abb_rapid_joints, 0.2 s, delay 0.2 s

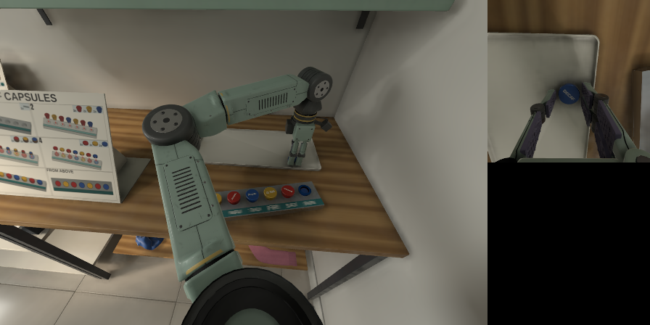R joints -38 105 82 99 74 95 25, 713 -121 831, 0 -1 -100, -100 -3 0, 43. Torso joints 514. Base. Head 6 45. Camera 237 9 1247, 71 8 -70, 11 -99 0
MoveAbsJ [-37.8,105.3,81.7,99.0,73.6,95.1,24.9], vmax, fine, tool0;
g_MoveTo 43.2;
Set_torso [514.0];
Set_base [0.0,0.0,0.0];
Set_head [6.0,44.5];

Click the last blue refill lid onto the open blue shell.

MoveAbsJ [-37.8,105.1,82.0,99.2,73.8,94.9,24.9], vmax, fine, tool0;
g_MoveTo 3.2;
